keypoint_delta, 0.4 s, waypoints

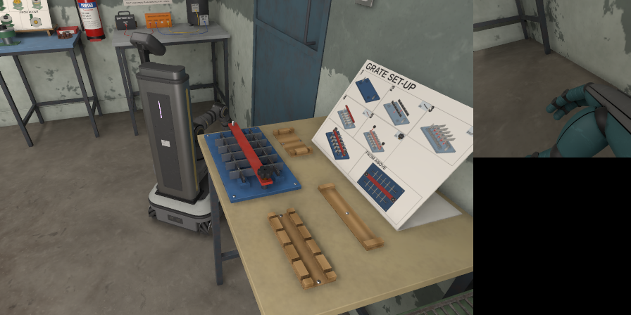R -157 1259 2016, -71 63 32, 48 10 87, 57, tips 13 5 105, 20 74 106, 6 74 105. Base. Camera 1408, 0 57 82, 100 1 0

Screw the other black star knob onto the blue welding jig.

R424584489502492432447478460t500500500m500500500 B500500500
